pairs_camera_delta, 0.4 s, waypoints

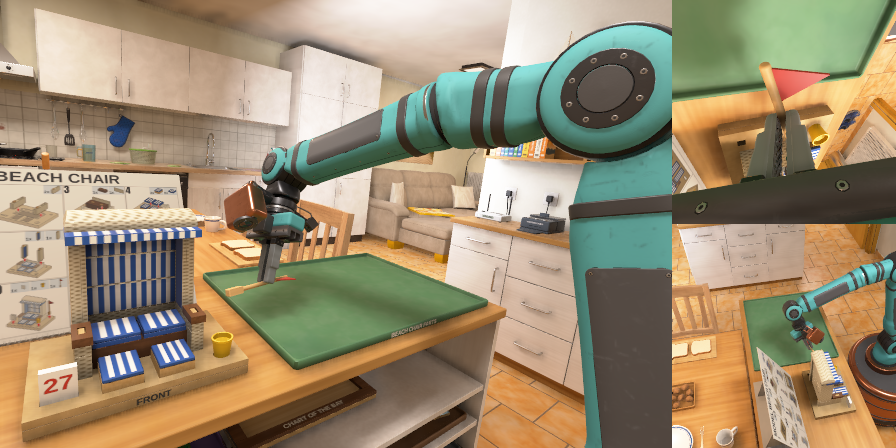R -133 101 686, -13 94 -30, 83 -7 -56, 6. Base. Camera 1136, 9 -98 -18

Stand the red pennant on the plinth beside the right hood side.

position x=-24 y=-20 z=-13 rotation rx=-13.6 ry=+43.6 rz=-4.5 grip=-6
